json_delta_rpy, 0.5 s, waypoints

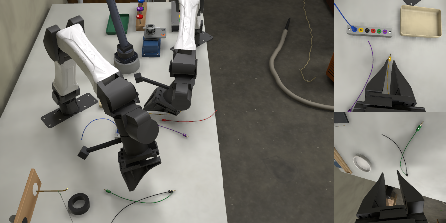R 514 -358 911, 40 -5 -92, -79 49 -37, 34. L 261 -109 837, -40 -34 -85, -64 77 -1, 13. Camera 974 -610 1701, -54 45 -72, 66 76 -2

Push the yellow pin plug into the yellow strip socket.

{"right": {"position": {"x": 0.0, "y": 0.2, "z": 0.2}, "rotation": {"roll": 0.0, "pitch": 0.0, "yaw": 0.1}}, "left": {"position": {"x": 0.2, "y": -0.5, "z": -2.6}, "rotation": {"roll": 0.2, "pitch": 0.2, "yaw": 0.4}, "grip": 0.26}}
